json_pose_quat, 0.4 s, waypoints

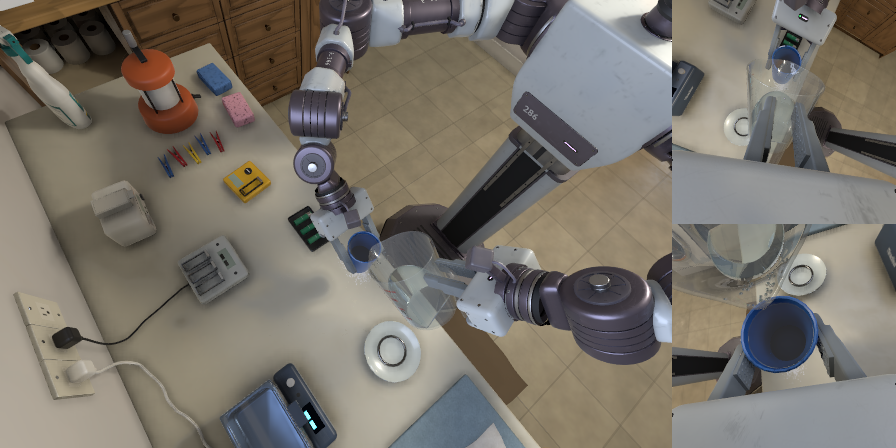R 577 -27 128, -4 74 -67, 100 5 0, 63. L 552 74 270, 13 -60 -79, -98 -22 1, 22. Camera 789 78 760, -30 -29 -91, -80 59 7
{"right": {"position": [0.577, -0.027, 0.128], "rotation": [0.296, -0.630, -0.661, -0.281], "gripper": 0.063}, "left": {"position": [0.552, 0.074, 0.270], "rotation": [0.206, 0.738, -0.590, 0.254], "gripper": 0.022}}

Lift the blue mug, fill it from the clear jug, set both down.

{"right": {"position": [0.570, -0.031, 0.125], "rotation": [0.303, -0.614, -0.676, -0.273], "gripper": 0.048}, "left": {"position": [0.560, 0.079, 0.269], "rotation": [0.238, 0.725, -0.578, 0.290], "gripper": 0.000}}
